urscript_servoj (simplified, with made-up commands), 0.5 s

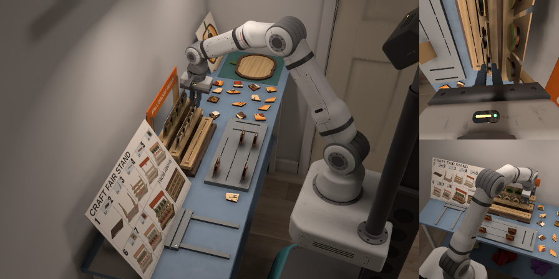R joints 14 33 90 1 52 -112, 643 -141 931, 8 0 -100, 99 13 8, 12. Torso joints 440. Camera 1 1181 2010, 31 -69 -65, -92 -40 -1
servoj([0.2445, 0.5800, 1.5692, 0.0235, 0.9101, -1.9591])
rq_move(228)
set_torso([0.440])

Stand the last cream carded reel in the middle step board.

servoj([0.2445, 0.5806, 1.5710, 0.0236, 0.9076, -1.9592])
rq_move(196)
